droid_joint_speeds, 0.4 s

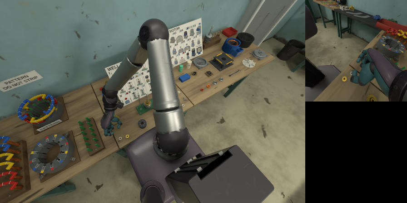R joints 17 55 43 113 4 47 -85, 284 189 129, -42 -15 -89, -34 94 0, 15, tips 17 26 107, 17 68 107, 6 44 74, -10 40 66, -21 39 59. Torso joints 725. Base. Head -31 60. Camera -1 120 834, 43 -25 -87, -51 -86 0

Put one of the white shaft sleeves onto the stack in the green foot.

[-0.17, 0.47, -0.21, -0.18, -0.16, -0.29, -0.09, 0.84, 0.000, 0.000, 0.000, 0.000, 0.000, 0.000, 0.000, 0.000, 0.000, 0.000, 0.000, 0.000, 0.000, 0.000, 0.000, 0.000, 0.000, 0.000, 0.000, 0.00, 0.00]
